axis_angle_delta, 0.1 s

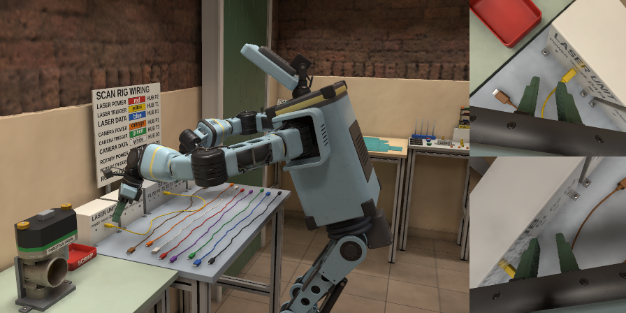R 615 -20 912, 36 -25 -90, -62 -79 -3, 26. L 595 477 915, 35 24 -91, 56 -83 0, 26. Base. Camera -267 1656 1454, 34 -91 -23, -93 -35 1

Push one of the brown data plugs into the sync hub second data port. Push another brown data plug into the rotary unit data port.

right position: -0.4 -2.5 0.0; rotation: 0.03 -0.05 -1.00 9.0
left position: -1.1 0.4 0.0; rotation: 0.05 0.03 1.00 8.5
base: 0.0 0.0 0.0
